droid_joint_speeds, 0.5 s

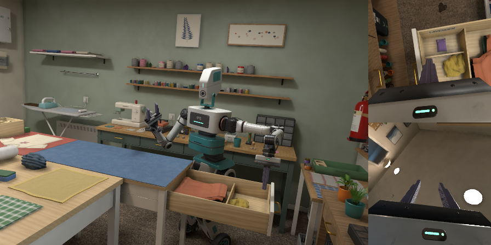R joints 19 22 -11 120 132 -16 140, 505 -107 500, 49 57 66, -85 12 52, 60. L joints 88 110 -87 92 87 -72 11, 311 694 174, 28 16 -95, 49 -87 0, 0. Torso joints 299. Base. Camera 1539 1365 724, -66 -73 -17, -75 66 8

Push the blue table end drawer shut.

[0.00, 0.00, 0.00, 0.00, 0.00, 0.00, 0.00, 0.53, 0.01, 0.26, -0.04, -0.22, 0.17, 0.06, -0.51, 1.00, 0.000, 0.000, 0.000, 0.000]
